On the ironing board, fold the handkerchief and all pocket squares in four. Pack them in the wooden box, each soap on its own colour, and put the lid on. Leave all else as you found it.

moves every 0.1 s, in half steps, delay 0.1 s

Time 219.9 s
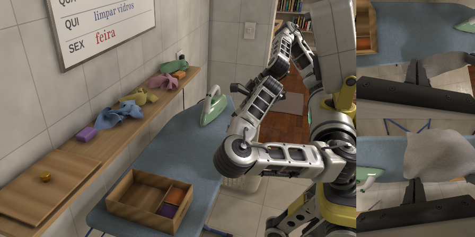C530 R563642502447584509485500401002e620584563 L550642470460584535565499576002e537612390

R506532499501502496500 L504530497496498497500
R504542501 L502542498498498498500
R502546500500502498500 L500546498
R502546502 L500546498498496500500
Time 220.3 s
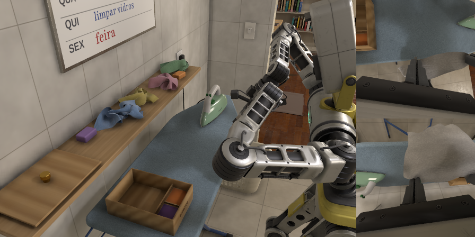C530 R565649501449585509484501401002e617585563 L551649469461585534564499577002e536614390

R499544504500502500500 L498544500
R496540503500504502500e480508495 L494540501502498502500
R491538505501502504500e481508493 L490538501501498504500
R489536507501502504500 L488536502501498504500
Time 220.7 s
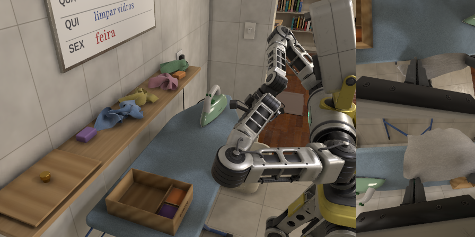C530 R564657501448585510482500402002e612588562 L550657470459585534563499578002e535619390

R487534508501502504500 L485534506501498504500
R485530508 L483532504502498502500
R487524506502502502500 L486524502502498502500
R491518505 L488516502
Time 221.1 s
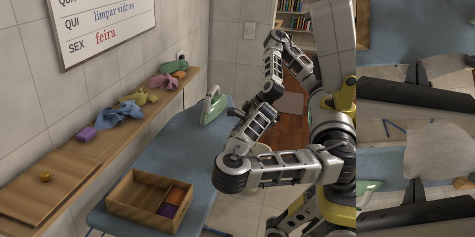C530 R561664503446583511481500402002e608591562 L548664471457583535562499578002e535624390

R495510505 L492510501500498502500
L496504499
hold
hold
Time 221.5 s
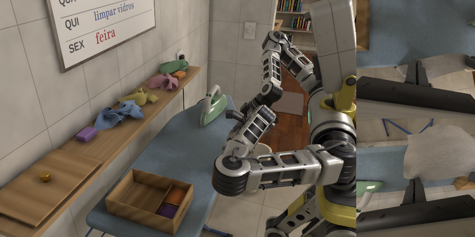C530 R560666503445583511481500402002e607592562 L547666471456583535561500579002e535626389

R500502502500500500500
hold
hold
hold
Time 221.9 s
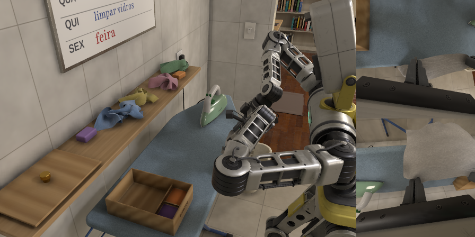C530 R560666503445583511481500402002e607593562 L547666471456583535561500579002e535626389

hold
hold
hold
hold
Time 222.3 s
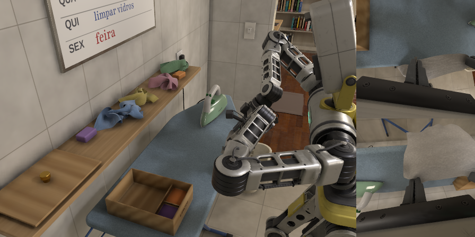C530 R560666503445583511481500402002e607593562 L547666471456583535561500579002e535626389

hold
hold
hold
hold
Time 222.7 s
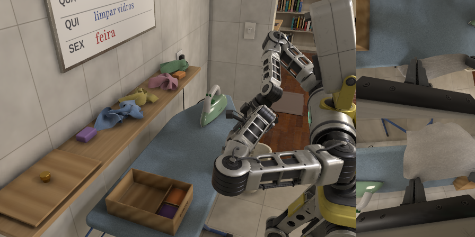C530 R560666503445583511481500402002e607593562 L547666471456583535561500579002e535626389

hold
hold
hold
hold
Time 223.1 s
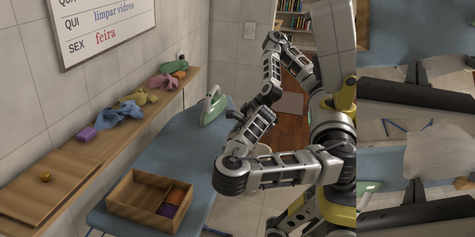C530 R560666503445583511481500402002e607593562 L547666471456583535561500579002e535626389

hold
hold
hold
hold
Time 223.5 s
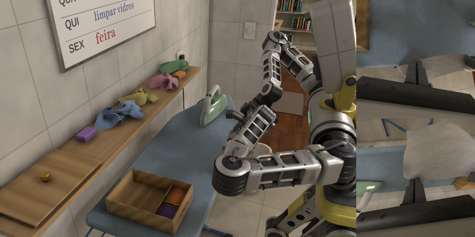C530 R560666503445583511481500402002e607593562 L547666471456583535561500579002e535626389

hold
hold
hold
hold
hold
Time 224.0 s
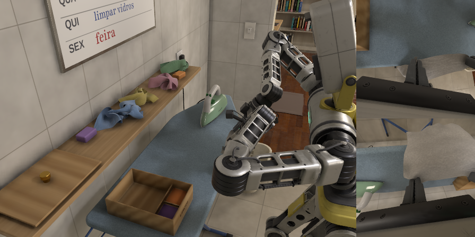C530 R560666503445583511481500402002e607593562 L547666471456583535561500579002e535626389

hold
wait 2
R498506502 L496506499
R496514503502500500500 L492514501
R491524507502500502500 L488524502500498502500
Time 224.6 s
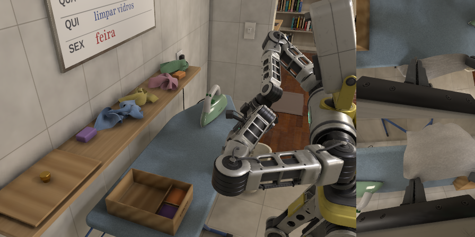C530 R560666503445583511481500402002e607593562 L546666471456583535561500579002e535626389

R487530508 L486530502
R483534510500502502500 L481532504500498502500
R479534509 L477534505502498502500
R478534511502502502500 L475534507502496502500
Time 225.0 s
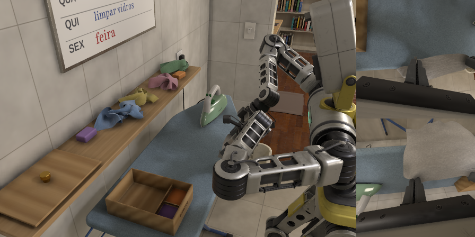C530 R557672504444582511481500402002e604597562 L544672472455582535561500579002e535629389

R478532513502502502500e486516496 L475532507
R476530513 L475528509500498502500
R474528513500502500500 L473528509498498502500
R472528514 L471528508
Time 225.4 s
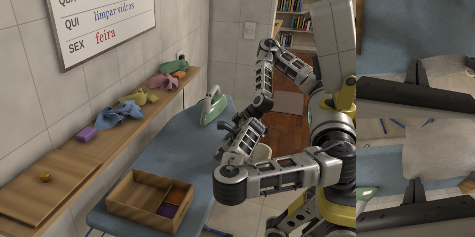C530 R552679506443581512480500402002e601601562 L539679474453581535559499580002e536633389

R472528514502502500500 L468528510498496500500
R470524514502504498500 L466526510
R468522516 L464522509
R467518518500502498500 L464518511498498500500
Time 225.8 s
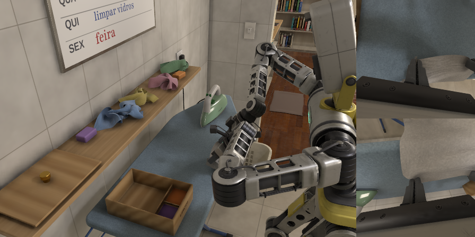C530 R546684509443581513478500402002e598605562 L532684477453582533558500582002e536636390

R467514518500502498500 L464514511
R465510518500502498500 L464510511498498498500
R465508518500502498500 L462508511498498498500
R465508518 L460506513
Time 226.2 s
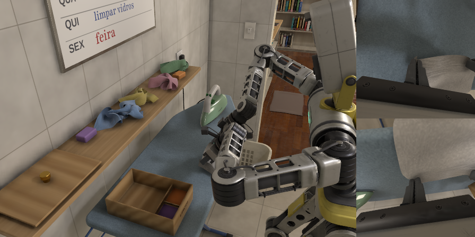C530 R539687512444582513477500403002e597607561 L525687480454582532557500582002e535637392

R463508519500502498500 L460506513498498500500
R463506519 L460504513
R463504519500502498500 L460504513498498500500
R461504519e489498489 L460504513
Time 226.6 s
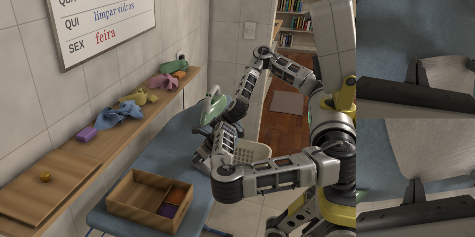C530 R532688515445583513476499403002e596608561 L518688483454583532556500583002e535637394

R461504519500500498500 L458504513498498500500
R461504519502500498500 L458504513
R463506519502502498500 L460504513498498500500
R463506519500502498500 L460504511498498500500
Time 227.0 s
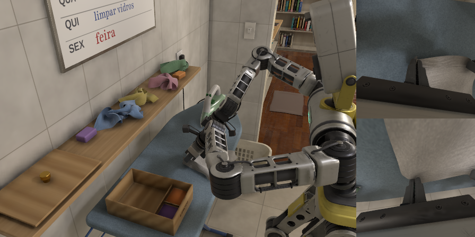C530 R523689519446583513476500403002e594608559 L509689486455584530556500583002e535637398

R463506519500502498500 L460504511
R463506519 L460506513498498500500
R463506517 L460508513498496500500
R463508519500502498500 L460508513
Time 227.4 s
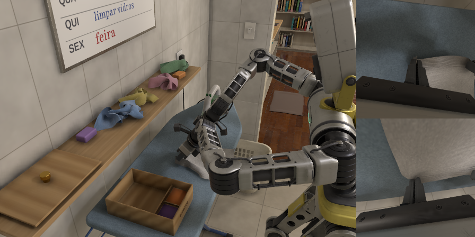C530 R515690522447584513475500403002e591610557 L501690490455584529555500584002e535637402

R463508519 L460506511
R463508519 L460506511500498500500
R465508518 L460508511
R465508518502502500500 L462508511498498500500
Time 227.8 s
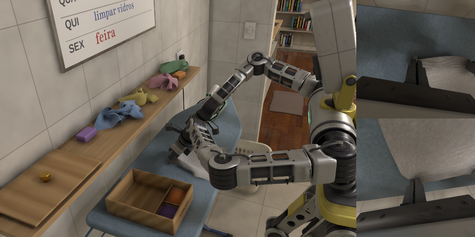C530 R507692525448585513474499403002e589613555 L493692493455585529554500584002e535637407

R467506518 L466508510
R476506515502502498500 L473506507
R482504512 L479504503
L488502500
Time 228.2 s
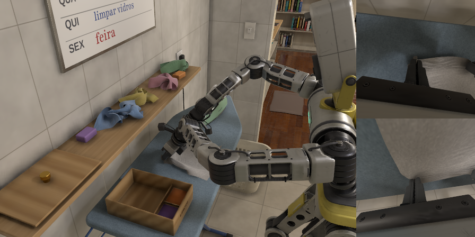C530 R500693528449585514473500404002e586616552 L487693496456585528553500585002e535638413

hold
hold
R501502508500500500540 L497502496498498500540
R501502510500500500540 L495502493498498500540
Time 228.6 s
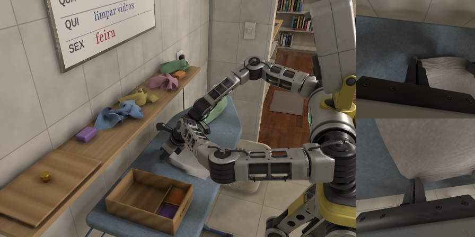C530 R499693528449585514473500404002e585616551 L486693496455585528553500585002e535638414

R502502514502502500540 L493502491500498502540
R502500512500502500518 L493500491500500502518
R502500514500500500500 L494502487
R504500517 L492500487
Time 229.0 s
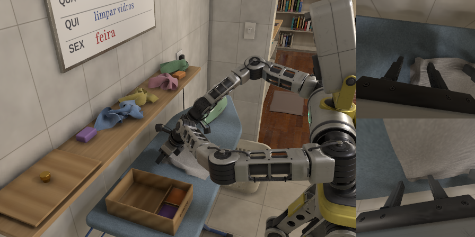C530 R500693531449585514472500404056e586617553 L484693494455585527552501585056e535638413

R506500519 L492500485
R506498519 L492498483500498500500
R508496519500504500500 L494494481500496500500
R512490518499508496500 L495488479498492498500
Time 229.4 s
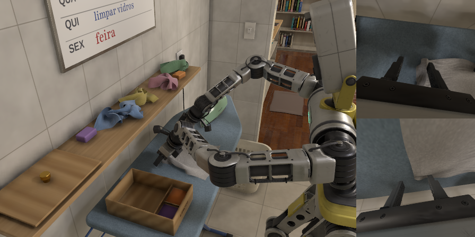C530 R501693535449585515472500404056e588616555 L483693491454585527551501586056e535638410

R520472515497514492500 L503472476497484492500
R531454512496520487500 L514454472496476487500
R537446509494524483500 L520446470494470485500
R539448507492526483500e510462499 L522450469492470483500
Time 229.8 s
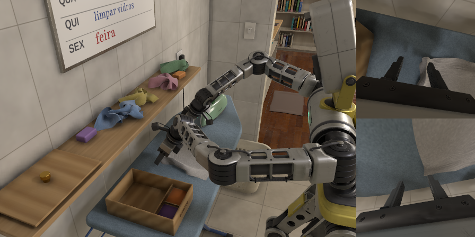C530 R505687538455588518463500407056e591612557 L484687486456588520542500591056e534634408

R535458507490528483500 L524458473494470481500
R535466507488530484500 L522466473496470481500
R533470506488530486500 L521472475498470482500
R534472504488528486500 L521472475500470482500
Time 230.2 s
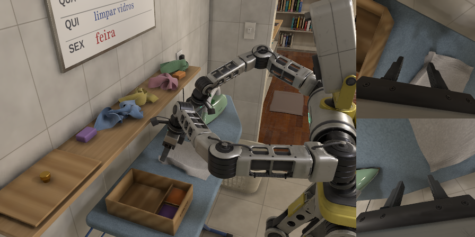C530 R514677540472594518442498419056e593606557 L489677479467594506517500599056e534628408

R532474504488528486500 L520472474500470482500
R530474504488528486500 L520474474500472482500
R532478502487528488500 L521478477500472482500
R532480502487528488500 L521482479500472482500
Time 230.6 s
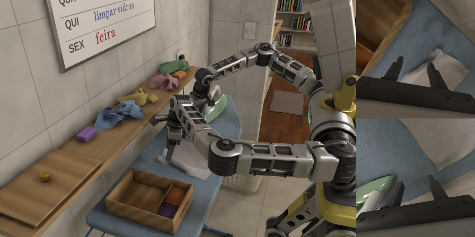C530 R521671540485598513426498433056e595604558 L494671473479598501495498600056e534625407

R530482502487528488500 L521482479502472484500
R528486502487528490500 L521486479502472484500
R528490500487528490500 L521490481502474484500
R526494499489524491500 L518492482502476486500
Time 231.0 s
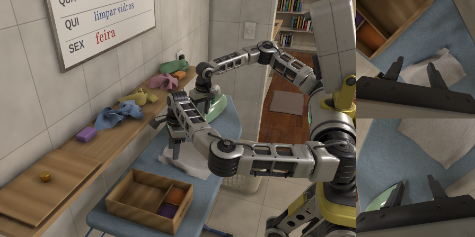C530 R528668541495600506413498451056e598602561 L498668468492600499473499596056e534624405

R520498499493518493500 L514496486502482488500
R512500498495512495500 L509500491501488492500
R506500501496506497500 L504500497501494496500
R502500500
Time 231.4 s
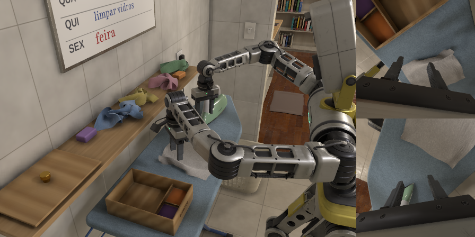C530 R532667540499600501408500461056e600603562 L501667466499600499462500593056e534625403

R500500500 L500500500
hold
R500500500500502500500
R500500498500508500500 L500502500500498500500
R502500498500514500500 L500502498502496500500
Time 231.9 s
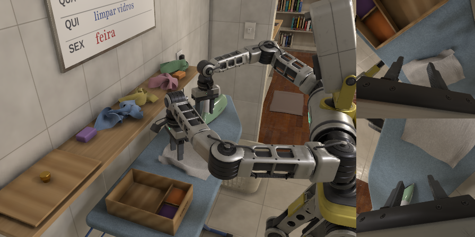C530 R532667540500600500407500463056e600603562 L501667466500600499462501592056e534625403

R504500497500520500500e503490496 L503502496502494498500
R505500495500528500500 L503502496502492498500
R505500493500534500500 L503504496500492498500
R507502493500536500500 L503504496500492498500
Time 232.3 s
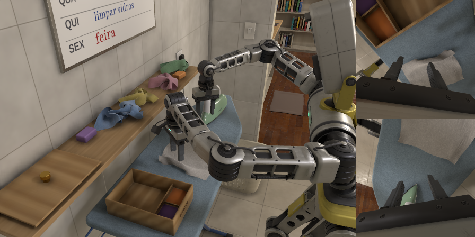C530 R533667539500600500403500477056e601601562 L501667465501600500458500591056e534625402

R507502495500536500500 L503504496503490496500
R505500495500538500500 L502502498503490496500
R505500493500538500500 L502504498502490498500
R505502493500536500500 L504504499502490498500
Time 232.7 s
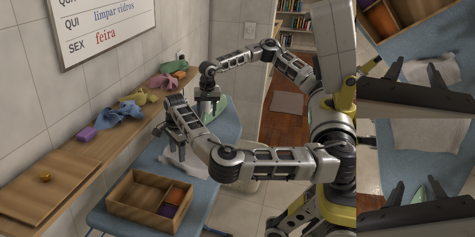C530 R534667538500600500400500505056e601600562 L502668465503600502451500587056e534626401

R505502495500536500500 L502502498502490498500
R503502494500538500500 L502502500500490498500
R503502492500538500500e499488494 L502504500501490496500
R503502492500536500500e499488494 L502504500503492496500
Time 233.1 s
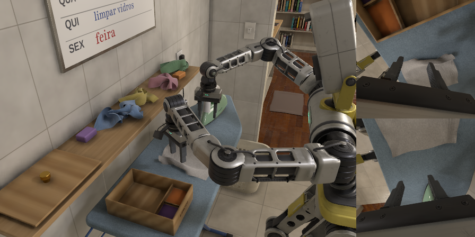C530 R535668537500600500406500533056e601599561 L502669464504600503445500583056e534627400

R503502494500536500500e499492494 L500502500502490498500
R503504496500536500500 L502502500502490498500
R501504496500536498500 L502502502502490498500
R501502494500536498500 L500502502502492498500
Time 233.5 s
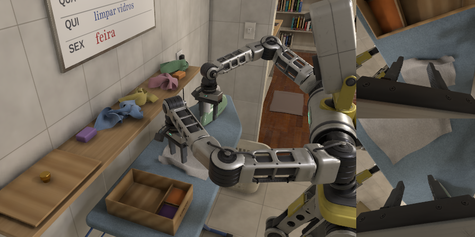C530 R535668535500600500416500555056e601597560 L503669464505600504439500580056e534628400

R501502494500536500500 L500504502500492498500
R501504494500536500500 L502504502500492498500
R503504494500536498500e496508501 L502504502502490498500
R501504494502538498500 L502502502502490498500
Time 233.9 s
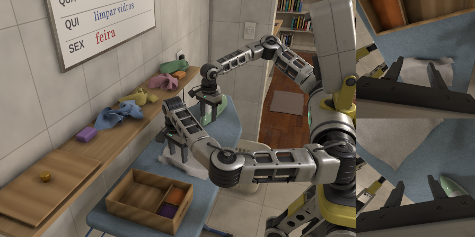C530 R536669534501600500437501578056e600596559 L503670465507600506434500575056e534628400

R501506494502538498500 L501502504502492498500
R501506494500538500500 L501502506502492498500
R501504494500538500500 L501502504502492498500
R501504494500536498500 L501502504502492498500
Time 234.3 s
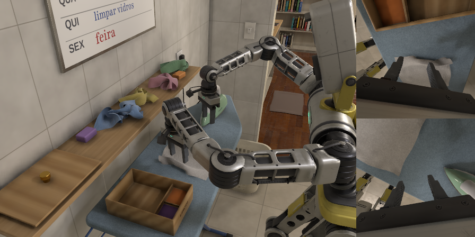C530 R536670533502600500462500593056e600597559 L503671466507599508429500570056e534629399

R499506492500536498500 L501504504502492498500
R499506492500538498500e494514503 L499504506502492498500
R499506494502536498500 L501502506500492498500
R499506494500536500500 L501502504500492498500
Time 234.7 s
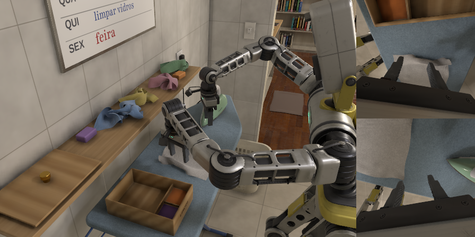C530 R536671531503600500489500599056e598598558 L503671467508599510425499566056e534629399

R497504492500536500500 L501504504502492498500
R497504492500536498500 L501504504502492498500
R495506493500536498500 L501504504502492498500
R495506491500536498500 L499506506502492500500
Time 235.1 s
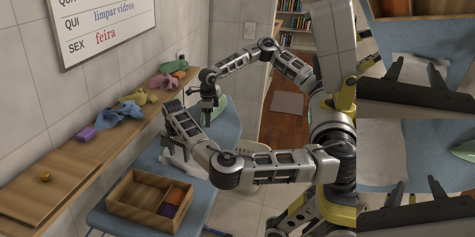C530 R535672530504600500514500599056e597598557 L504672468509599512421500561056e534630399

R495504491500538498500 L499506506502494500500
R493504491498538500500 L501506504502494498500
R493506491498536500500e494510499 L501504506502492498500
R493506491500536498500e492516501 L501504506502492498500
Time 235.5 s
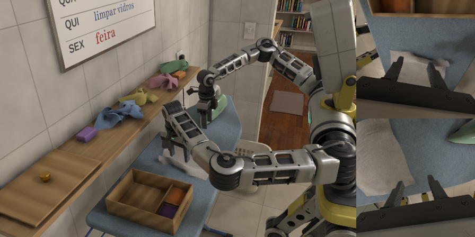C530 R534673528505600497544500590056e595598555 L504673469509599514418500557056e534631399

R493506491500536498500e490510497 L501506506502494498500
R491506489498538500500e491502493 L499506506502494498500
R491506489498538498500 L499506506502492498500
R489506491498536498500 L501508508502492498500
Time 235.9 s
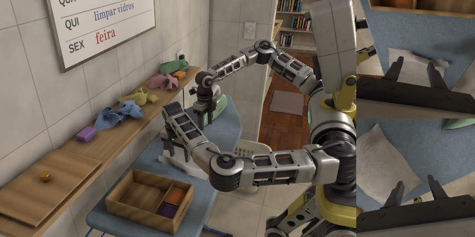C530 R532675525505600495567500574056e594600555 L504674470510598516415500552056e534632400

R489508491498536500500 L503508508502492500500
R489508489498536500500 L503508508502492500500
R489508489498536498500 L501508508502492498500
R489508491498538498500 L501508510502492498500
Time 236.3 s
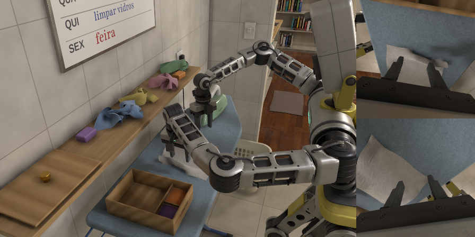C530 R530676523504600493585500552056e592600553 L504676472509598518411499547056e534633400

R487508490498538500500e494512499 L503508510502492498500
R485510490498538500500e494518501 L505508511502492500500
R483512490496538499500e491512495 L502510512502492500500
R479512487496538499500e489506489 L502512514502492498500
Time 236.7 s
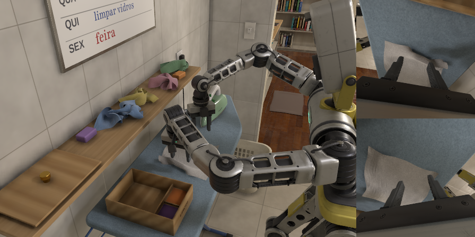C530 R527678521503599490597500526056e590603552 L505678474509598520409500541056e534634400

R481514487498536500500 L504514515502492498500
R481516487498536500500 L506514517502492500500
R481516487498536500500 L506516519502494500500
R481520487498536502500 L505518521502494500500
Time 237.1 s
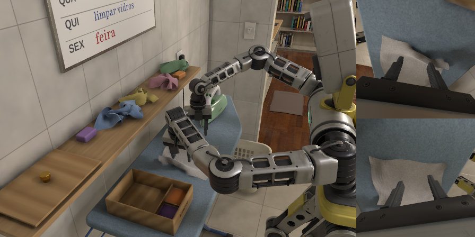C530 R523681518500599488600499498056e587604549 L506681477508597522406500535056e534636402

R483526488498532502500e487518492 L507526523
R486528486498526500500e488528496 L509530523
R489526489500520500500e491520495 L507530521
R493522491500514500500e495512495 L506524515
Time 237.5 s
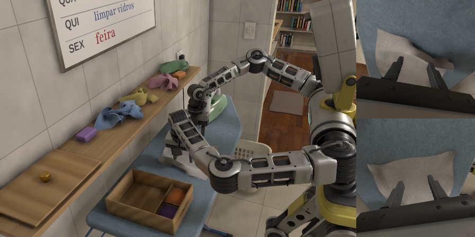C530 R519686516497599486596499474056e585608547 L507686482507597523405499533056e535638405

R497514496 L503514508
R498506500500502500500
R500500500 L500500500
hold
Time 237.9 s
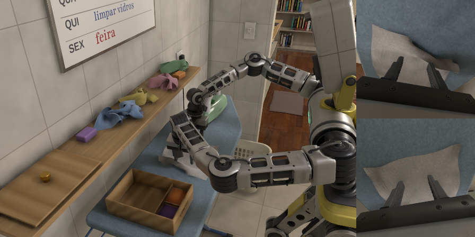C530 R518690515496599487595499467056e583610546 L508689485507597523405499533056e535640407

hold
hold
R500510502 L500510500
R500520502 L500520500500498498500
R500524500502498502500 L500526502
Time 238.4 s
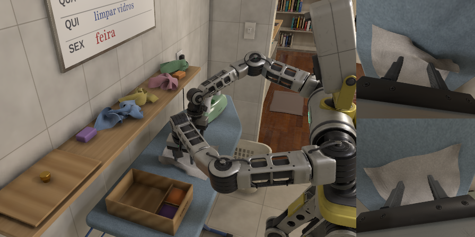C530 R518690515496599487594500467056e583610547 L508690484507597523406499533056e535640407

R498522500 L500522502
R500514500 L500514500
L500508498498500500500
hold
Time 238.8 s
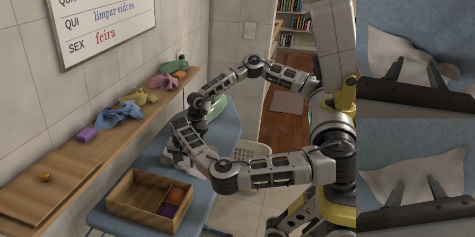C530 R518695515495599487595501468056e583612546 L508694485508597524405500532055e535642407

L498506500
hold
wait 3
R498502502
hold
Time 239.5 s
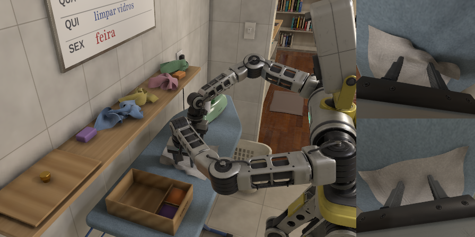C530 R518695515495599487595501468056e583612546 L508694485508597523405500532055e535642407

hold
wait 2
R498504498 L498508498
R498506498
L498510498
